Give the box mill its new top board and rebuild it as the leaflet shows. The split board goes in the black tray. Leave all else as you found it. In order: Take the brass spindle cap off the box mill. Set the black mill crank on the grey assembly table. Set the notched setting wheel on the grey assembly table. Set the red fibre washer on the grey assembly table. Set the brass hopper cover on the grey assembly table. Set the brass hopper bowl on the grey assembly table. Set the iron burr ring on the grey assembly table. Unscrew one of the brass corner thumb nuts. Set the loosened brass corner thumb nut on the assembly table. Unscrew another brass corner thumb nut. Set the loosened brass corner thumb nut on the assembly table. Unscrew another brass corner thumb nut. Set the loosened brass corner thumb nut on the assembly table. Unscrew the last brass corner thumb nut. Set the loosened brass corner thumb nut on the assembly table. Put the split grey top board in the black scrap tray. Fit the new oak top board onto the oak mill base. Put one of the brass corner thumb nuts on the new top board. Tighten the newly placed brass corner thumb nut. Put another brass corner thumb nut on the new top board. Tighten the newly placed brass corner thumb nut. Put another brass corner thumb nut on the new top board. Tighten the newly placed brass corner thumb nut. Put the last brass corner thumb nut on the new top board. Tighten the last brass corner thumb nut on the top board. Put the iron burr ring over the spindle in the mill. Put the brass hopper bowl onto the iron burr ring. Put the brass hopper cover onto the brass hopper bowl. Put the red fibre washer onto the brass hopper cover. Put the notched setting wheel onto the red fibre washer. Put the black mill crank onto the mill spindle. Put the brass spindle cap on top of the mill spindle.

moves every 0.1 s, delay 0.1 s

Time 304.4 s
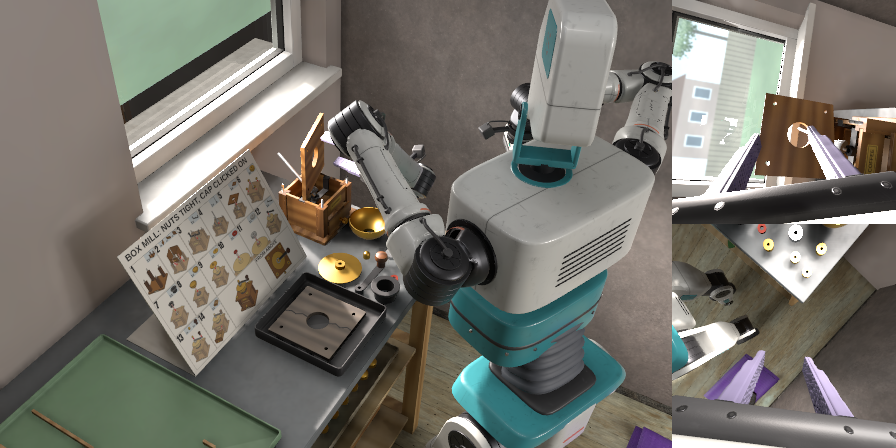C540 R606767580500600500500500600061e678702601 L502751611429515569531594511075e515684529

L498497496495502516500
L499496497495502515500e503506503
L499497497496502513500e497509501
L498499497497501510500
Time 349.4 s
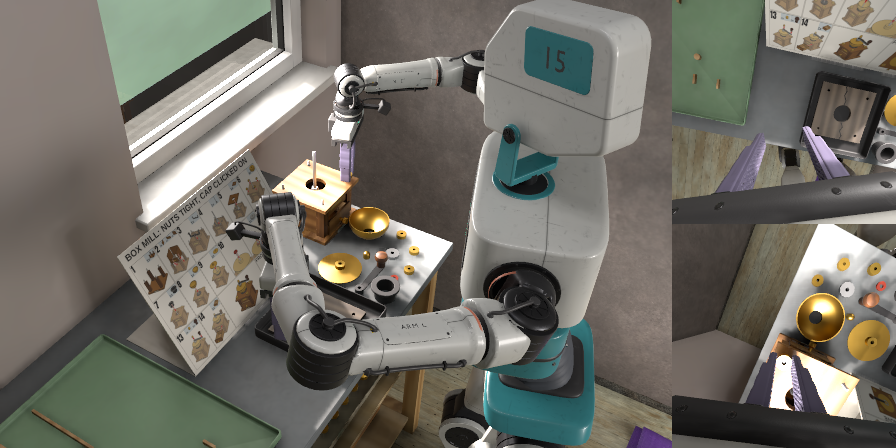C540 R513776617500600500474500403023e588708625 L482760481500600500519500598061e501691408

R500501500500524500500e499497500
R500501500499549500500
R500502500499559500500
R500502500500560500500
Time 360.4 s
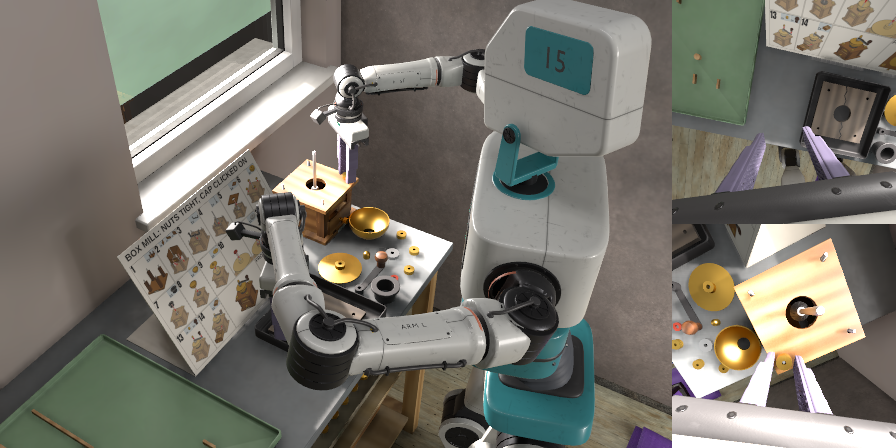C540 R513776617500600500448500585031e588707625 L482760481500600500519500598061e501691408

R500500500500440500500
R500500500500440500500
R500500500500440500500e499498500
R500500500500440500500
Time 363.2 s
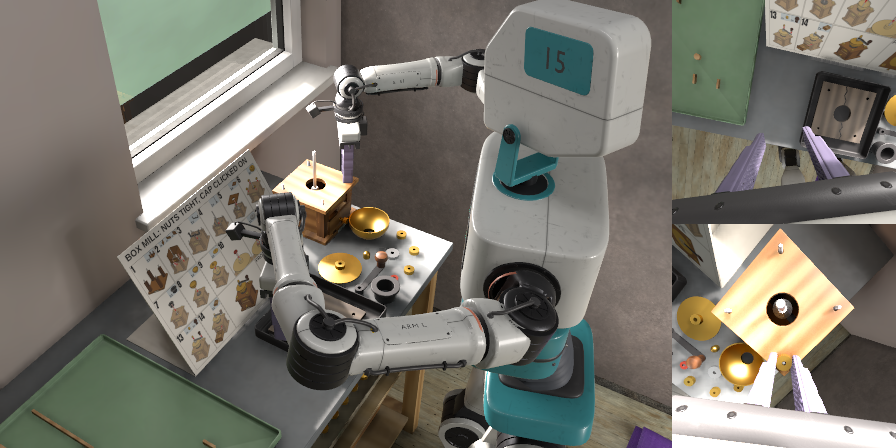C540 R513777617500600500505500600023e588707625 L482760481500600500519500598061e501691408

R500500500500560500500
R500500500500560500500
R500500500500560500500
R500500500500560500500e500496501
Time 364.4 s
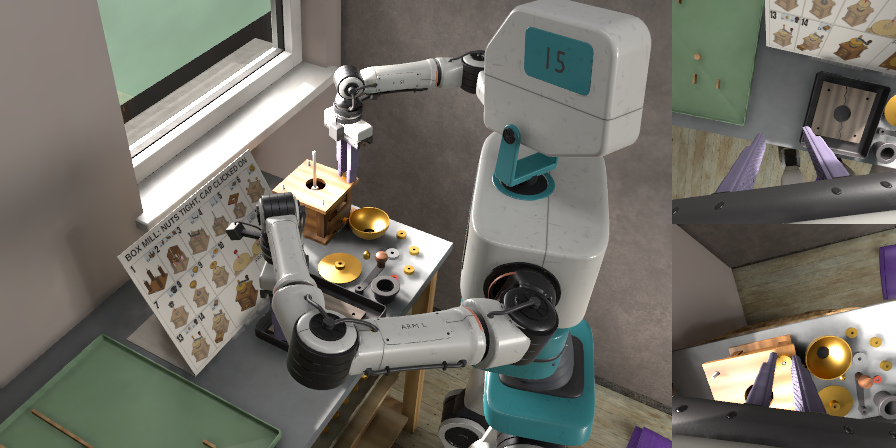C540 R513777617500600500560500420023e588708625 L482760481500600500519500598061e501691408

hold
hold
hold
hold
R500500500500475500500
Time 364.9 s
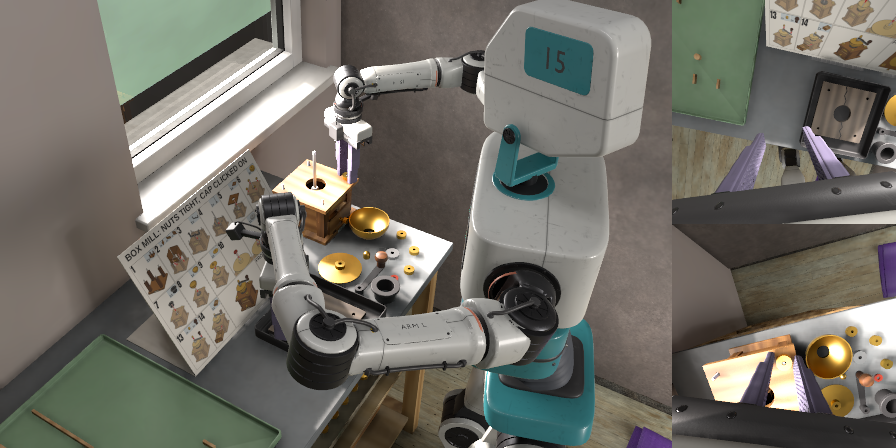C540 R513777617500600500559500419031e588708625 L482760481500600500519500598061e501691408

R500500500500450500500
R500500500500441500500e501496501
R500500500500440500500
R500499500500440500500
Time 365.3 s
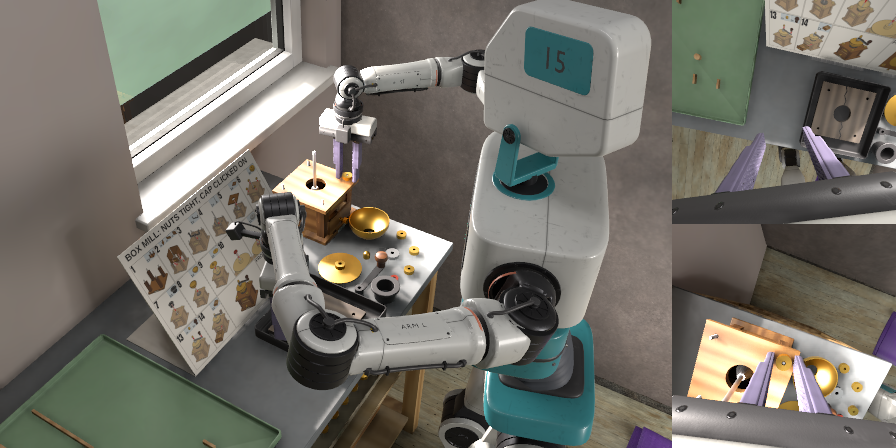C540 R513777617500600500597500476031e588707625 L482760481500600500519500598061e501691408

R500500500500440500500
R500500500500440500500
R500500500500440500500
R500500500500440500500
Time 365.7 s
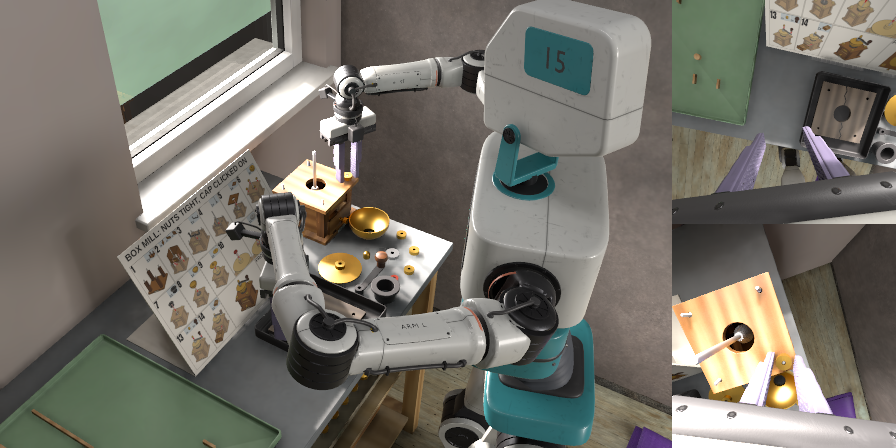C540 R513777617500600500579500561031e588707625 L482760481500600500519500598061e501691408

R500500500500440500500
R500500500500440500500e500496501
R500500500500440500500
R499500500500440500500
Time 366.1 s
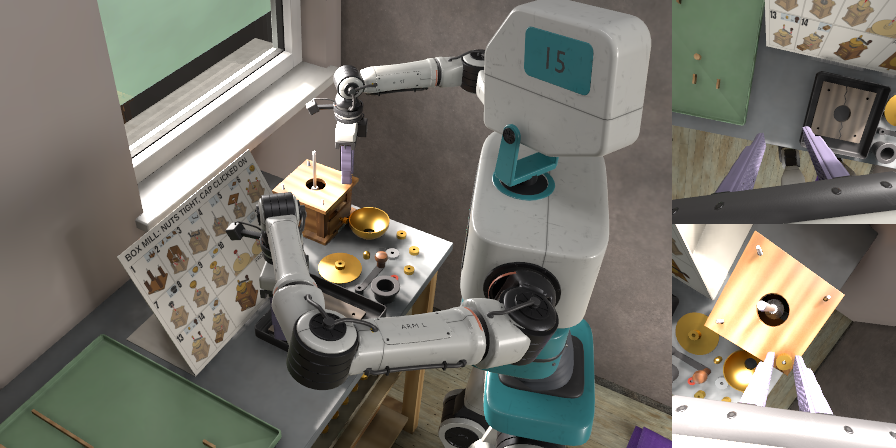C540 R513777617500600500501500600031e588707625 L482760481500600500519500598061e501691408

R500500500500440500500
R500500500500440500500
R500500500500440500500
R500500500500440500500
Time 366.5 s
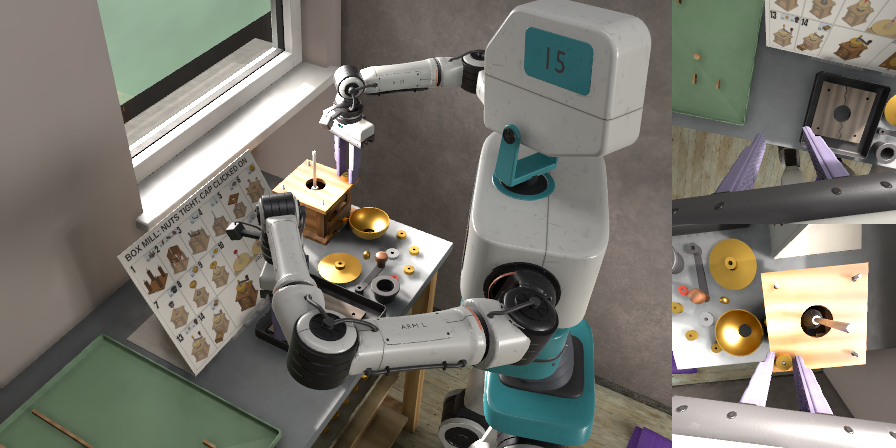C540 R513777617500600500422500563031e588707625 L482760481500600500519500598061e501691408

R500500500500440500500
R500500500500440500500e500496501
R500500500500440500500
R500500500500440500500
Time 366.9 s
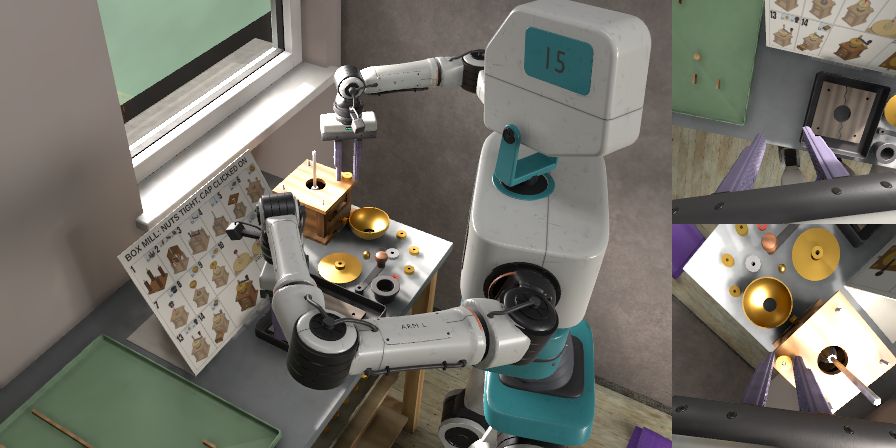C540 R513777617500600500402500478031e588707625 L482760481500600500519500598061e501691408

R501500500500440499500
R500500501501440500500
R500500500500444500469
R500500500500465500500
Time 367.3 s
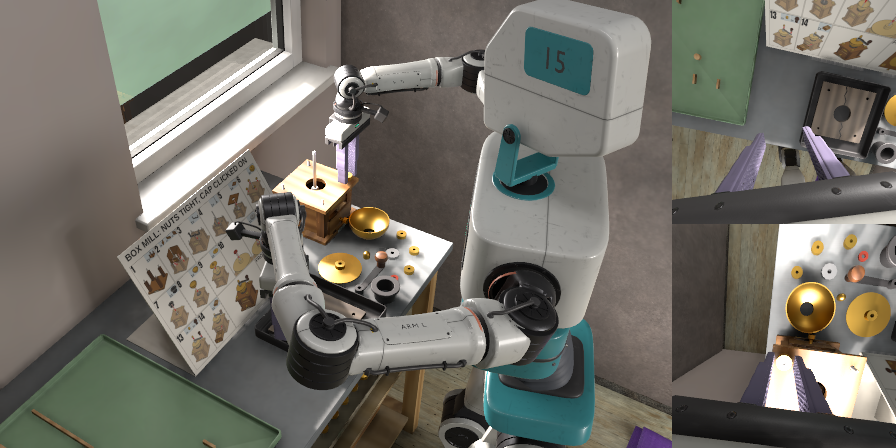C540 R513777617500600500456500410031e588707625 L482760481500600500519500598061e501691408

R500500500500487500500
hold
R500500500
hold
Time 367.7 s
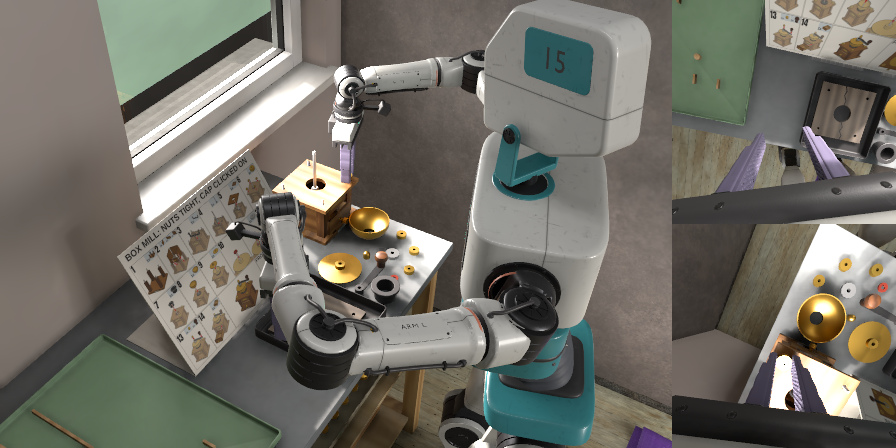C540 R513777617500600500475500403024e588707625 L482760481500600500519500598061e501691408

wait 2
R500500500500525500500
R500500500500550500500e500496501
R500500500500559500500
R500500500500560500500
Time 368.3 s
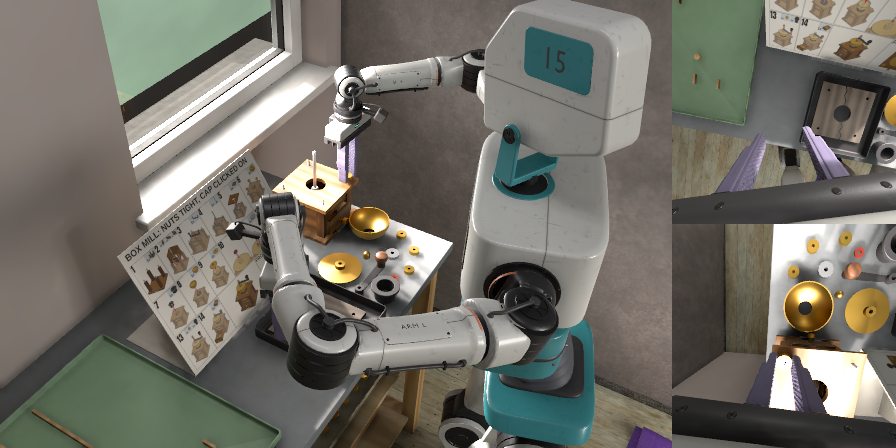C540 R513777617500600500434500425024e588707625 L482760481500600500519500598061e501691408

R500500500500560500500
R500500500500560500500
R500500500500560500500
R500500500500560500500
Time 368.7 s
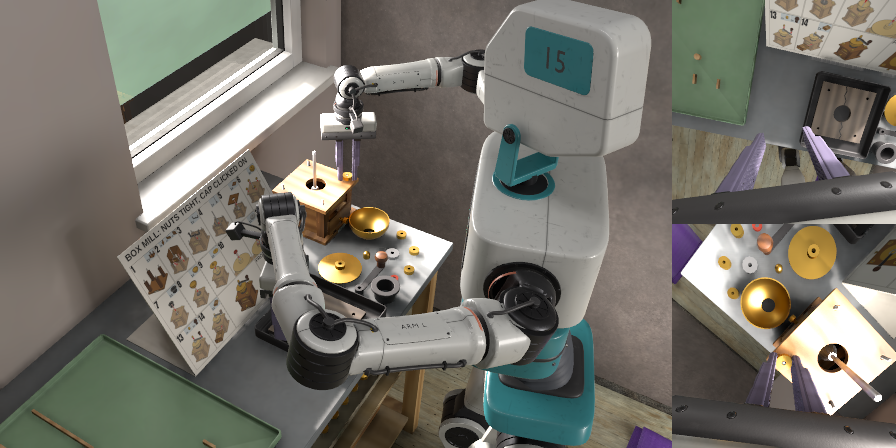C540 R513777617500600500400500505024e588707625 L482760481500600500519500598061e501691408

R500500500500560500500
R500500500500561500500e500496501
R500500500499561500500
R500500500499560500500
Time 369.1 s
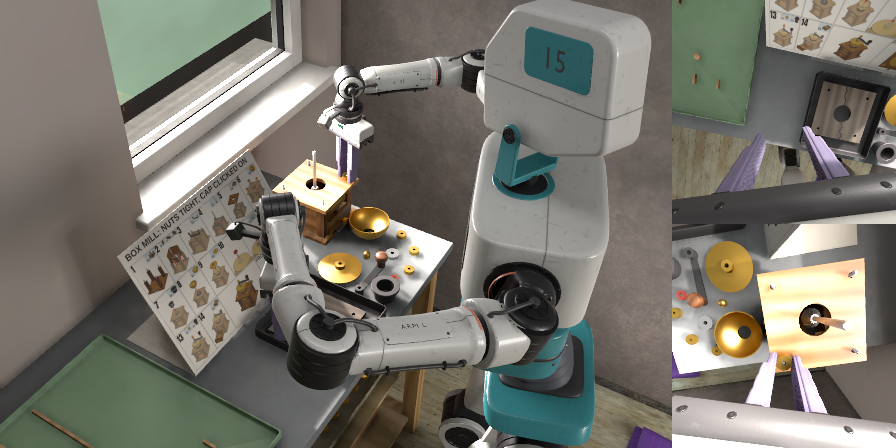C540 R513777617500600500442500582024e588707625 L482760481500600500519500598061e501691408

R500500500500560500500
R500500500500560500500
R500500500500560500500
R500500500500560500500
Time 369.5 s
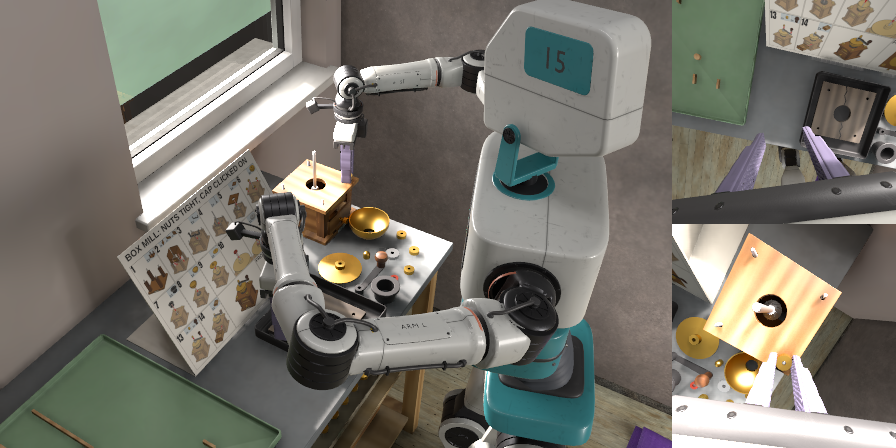C540 R513777617500600500528500596024e588707625 L482760481500600500519500598061e501691408

R500500500500560500500
R500500500500560500500e501496501
R500500500500560500500
R500500500500560500500
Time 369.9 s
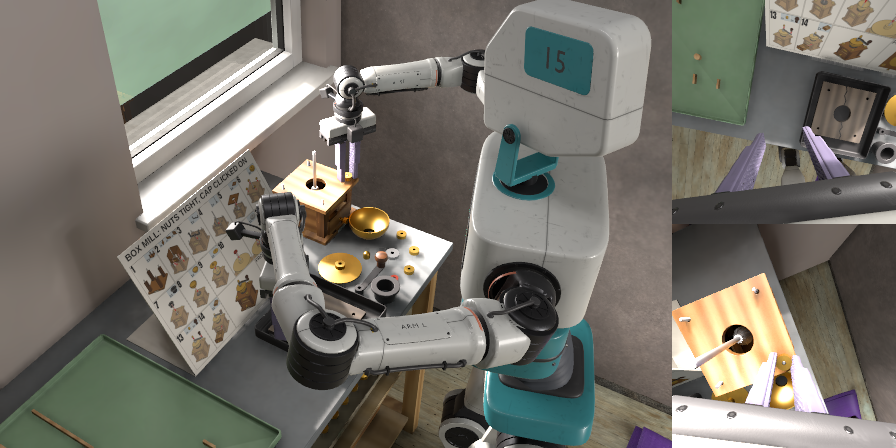C540 R513777617500600500592500538024e588707625 L482760481500600500519500598061e501691408

R500500500500560500500
R500500500500560500500
R500500500500560500500
R500500500500556500510
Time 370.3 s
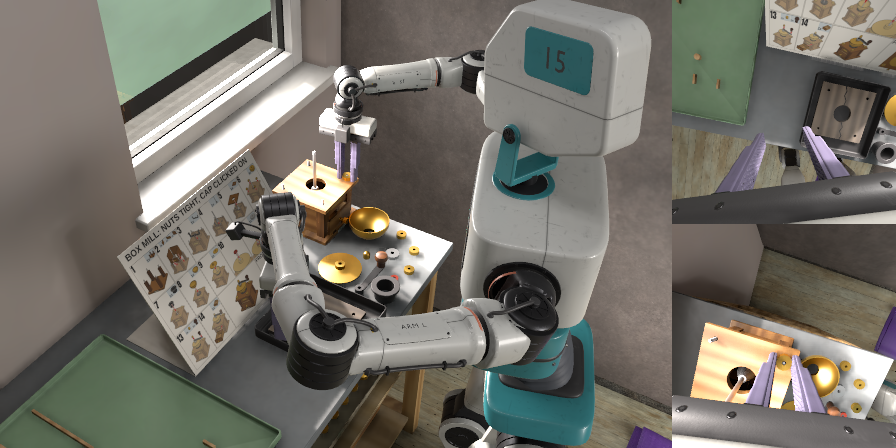C540 R513777617500600500587500452024e588707625 L482760481500600500519500598061e501691408

R500500500500535500507
R500500500500513500500
hold
hold
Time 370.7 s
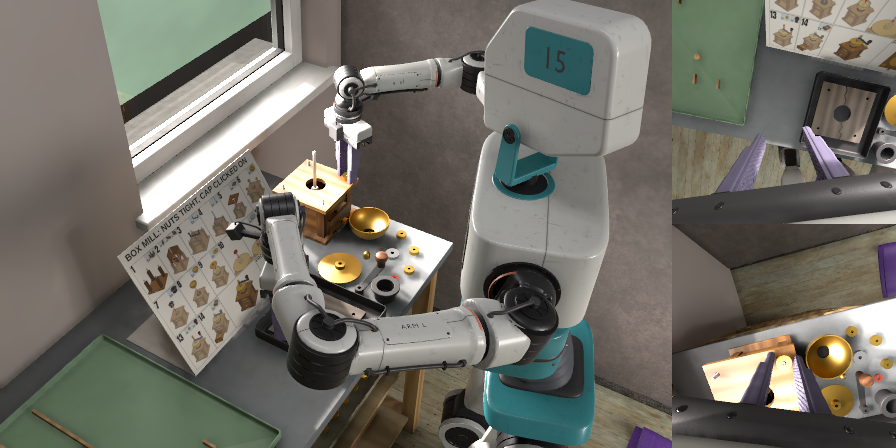C540 R513777617500600500559500419031e588708625 L482760481500600500519500598061e501691408

hold
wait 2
R500500500500475500500
R500500500500450500500e501496501
R500500500500441500500
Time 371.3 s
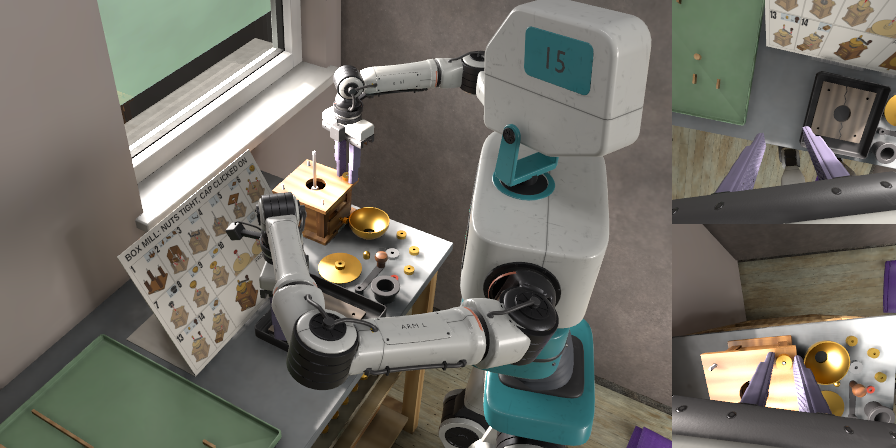C540 R513777617500600500578500437031e588708625 L482760481500600500519500598061e501691408

R500500500500440501500
R500500500500440500500
R500500500500440500500
R500500500500440500500
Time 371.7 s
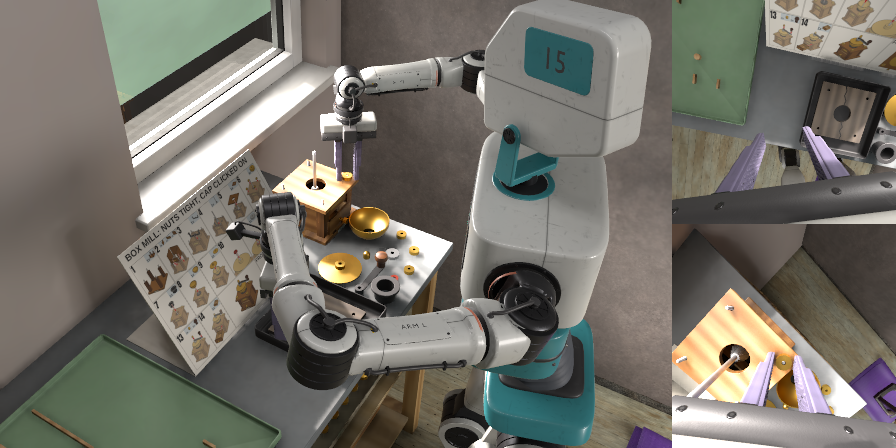C540 R513777617500600500598500521031e588707625 L482760481500600500519500598061e501691408

R500500500500440500500
R500499500500440500500e499498500
R500500500500440500500
R500500500500440500500
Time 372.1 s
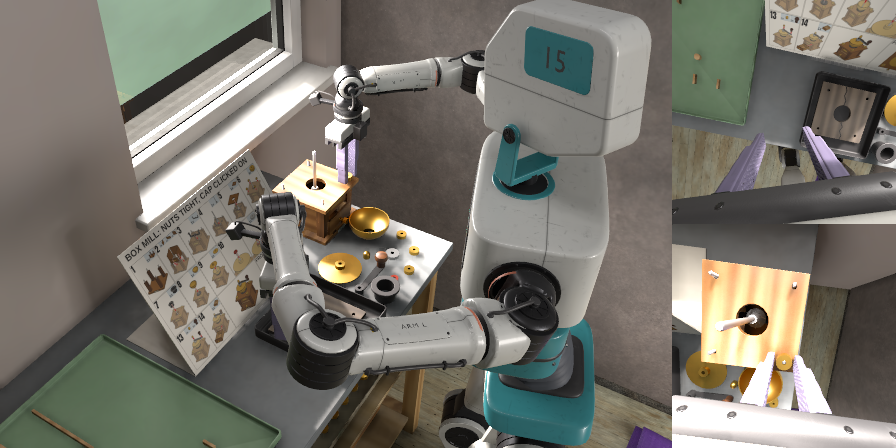C540 R513777617500600500544500590031e587707625 L482760481500600500519500598061e501691408

R500500500500440500500
R500500500500440500500
R500500500500440500500e501497501
R500499500500440500500
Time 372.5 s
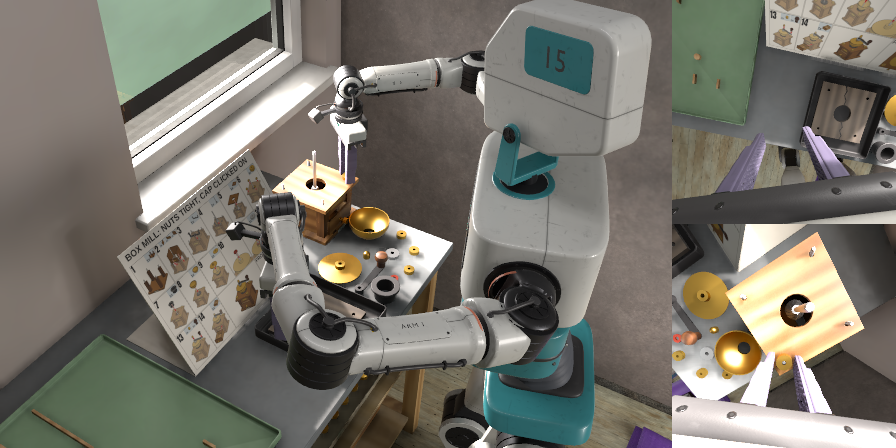C540 R513777617500600500468500595031e587708625 L482760481500600500519500598061e501690408

R500499500500440500500
R500500500500440500500
R500500500500440500500
R500500500500440500500
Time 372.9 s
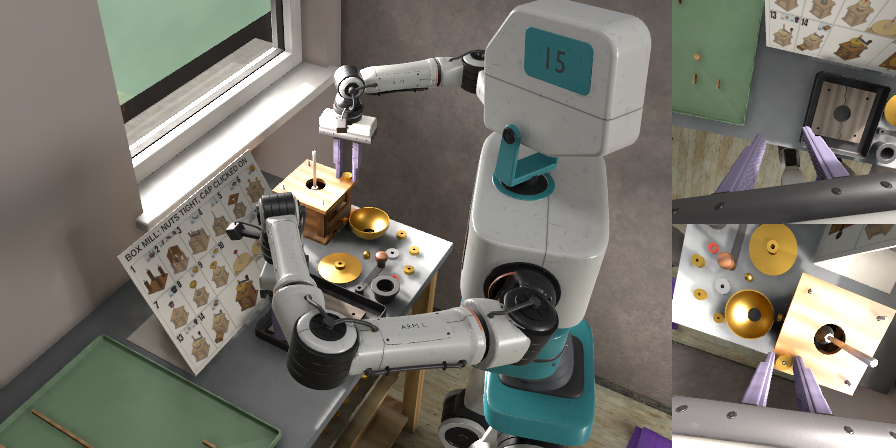C540 R513777617500600500403500523031e588707625 L482760481500600500519500598061e501691408

R500500500500440500500e500496501
R500500501500440500500
R500499501500445500469
R500500500500465499500
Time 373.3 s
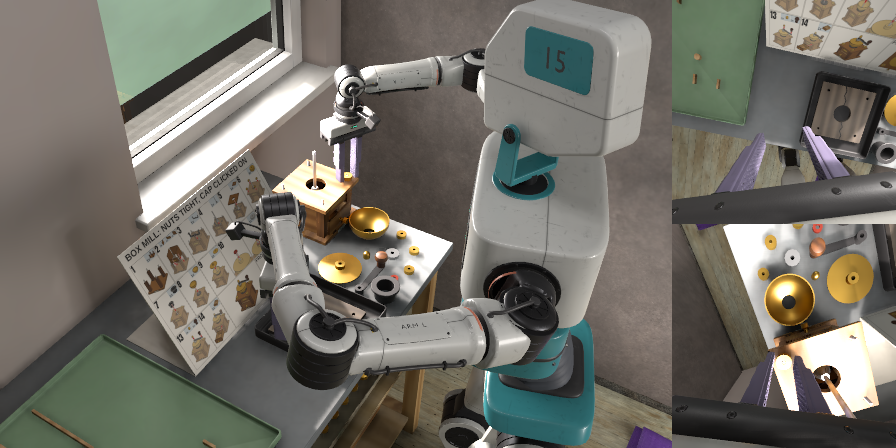C540 R513777617500600500421500439031e588706625 L482760481500600500519500598061e501691408

hold
hold
hold
hold
R500500500500504500500
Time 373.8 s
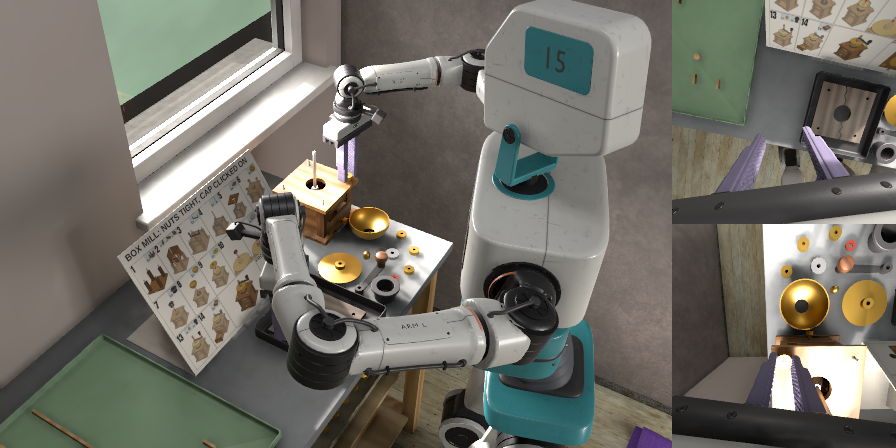C540 R513777617500600500435500424023e587707625 L482760481500600500519500598061e501691408

R500501500500525500500
R500501500500547500500
R500502500500558500500
R500502500500560500500
